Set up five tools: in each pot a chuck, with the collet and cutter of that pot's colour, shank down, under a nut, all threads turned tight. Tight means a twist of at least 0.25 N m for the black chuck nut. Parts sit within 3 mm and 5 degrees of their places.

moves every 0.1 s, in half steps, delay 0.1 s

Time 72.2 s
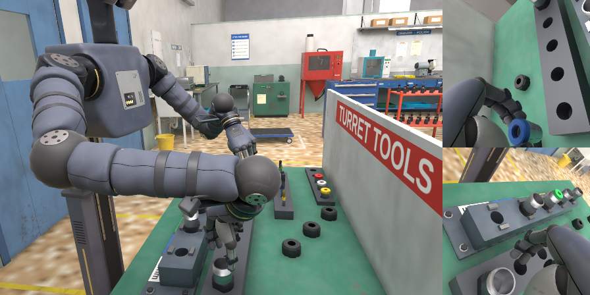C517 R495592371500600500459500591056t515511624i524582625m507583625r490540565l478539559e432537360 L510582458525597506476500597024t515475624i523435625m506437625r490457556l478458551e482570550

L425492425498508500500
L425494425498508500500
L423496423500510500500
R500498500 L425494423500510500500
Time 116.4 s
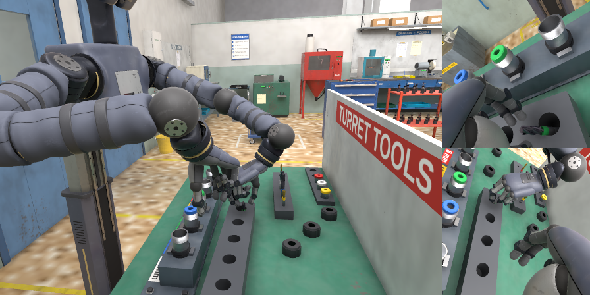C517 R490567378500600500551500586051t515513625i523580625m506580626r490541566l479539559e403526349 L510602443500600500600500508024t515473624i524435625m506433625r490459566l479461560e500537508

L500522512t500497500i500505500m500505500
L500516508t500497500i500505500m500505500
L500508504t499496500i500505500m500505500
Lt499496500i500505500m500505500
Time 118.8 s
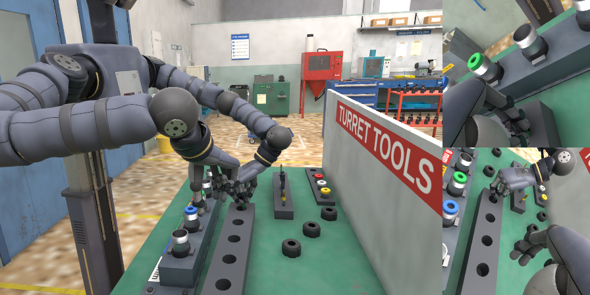C517 R490567378500600500551500586051t515513625i523580625m506580626r490541566l479539559e403526349 L511605453500600499600500508002t516463623i524448625m506445625r490458556l478458551e503540520

L500478498e506482498
L500470500
L500462500t499488496m500508496r500499499
L500456500
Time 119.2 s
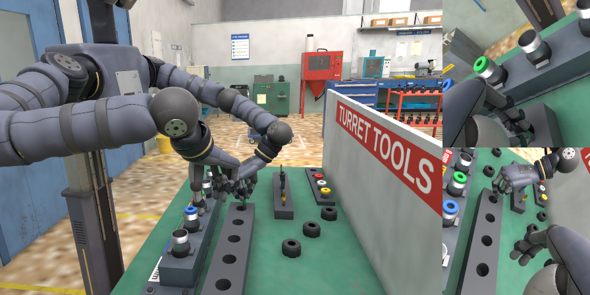C517 R490567378500600500551500586051t515513625i523580625m506580626r490541566l479539559e403526349 L511601453500600500600500508002t516463623i524448625m506445625r490458556l478458551e504537520

L498456500
L498458500
L500452500
L500450502
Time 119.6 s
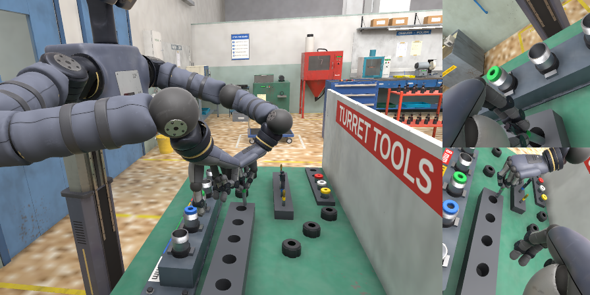C517 R490567378500600500551500586051t515513625i523580625m506580626r490541566l479539559e403526349 L511592453500600500600500508003t515464623i523448625m507445625r490457556l478458551e505533521

L500466500
hold
hold
hold
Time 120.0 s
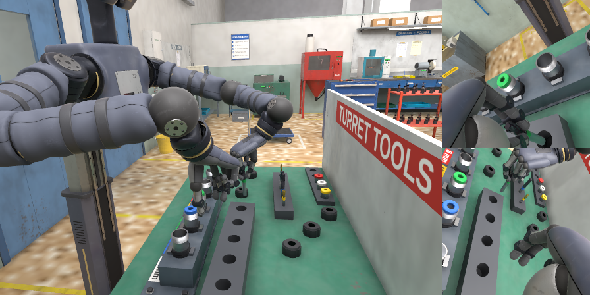C517 R490567378500600500551500586051t515513625i523580625m506580626r490541566l479539559e403526349 L511585453500600500600500508003t515464623i523448625m507445625r490457556l478458551e506530522

hold
hold
hold
L500502500
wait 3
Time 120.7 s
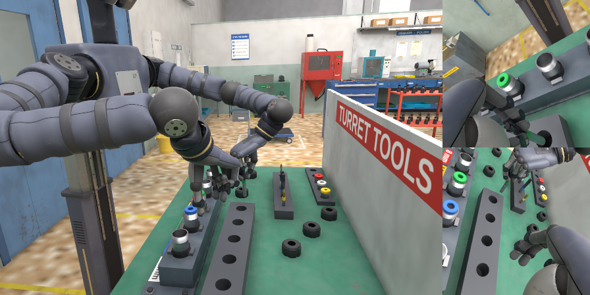C517 R490567378500600500551500586051t515513625i523580625m506580626r490541566l479539559e403526349 L511585453500600500600500508003t515464623i523448625m507445625r490457556l478458551e506531522

R496500490t500499500i500501500m500501500 L492496500500496500500
R492500476 L484492498500490500500i499505498m499509495e504494516
R486500454 L472486494500482500500
R481498436 L460480490500476500500
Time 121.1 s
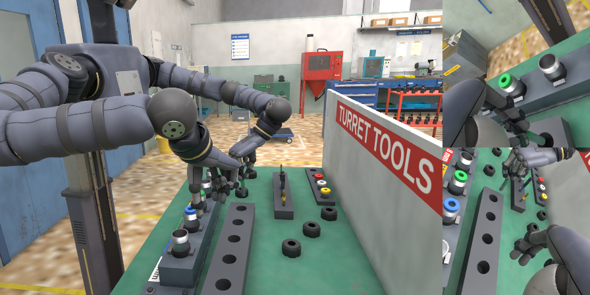C517 R489567375500600500551500586052t515513625i523581625m506581626r490541566l479539559e402526349 L509585452500600500599500511002t515464623i524448625m507445625r490457556l478458551e507530523

R475498418 L446476488498470500500
R471500406 L440472489498464500500
R471500400 L440472489500462502500
R471500400 L440472487500464502500e504492530
